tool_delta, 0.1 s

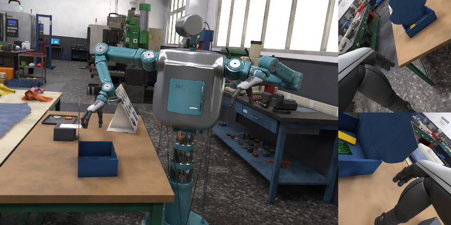R -366 451 1675, -1 99 -12, -63 -10 -77, 82, tips 15 -2 124, 21 95 126, 4 95 126. L 354 234 1448, 0 100 0, 89 0 46, 96, tips 15 12 123, 21 -104 125, 4 -106 125. Base. Camera 577, 2 20 98, 100 -9 0

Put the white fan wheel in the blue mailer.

R462496498499499520501t500500500i500500500m500500500 L500500500t500500500i500499500m500500500 B500500500
